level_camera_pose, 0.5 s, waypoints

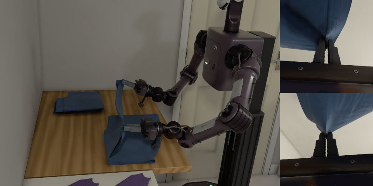R -52 592 1633, -90 -38 -20, 22 0 -98, 3. L -22 658 1245, -98 -11 -19, 19 0 -98, 6. Base. Camera 813, 2 37 93, 100 -6 0
R487648658410462480522500402003 L495665561402489481519500402006 B500500500

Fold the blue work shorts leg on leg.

R499656660405480477523500403003 L501668562402499481519500402007
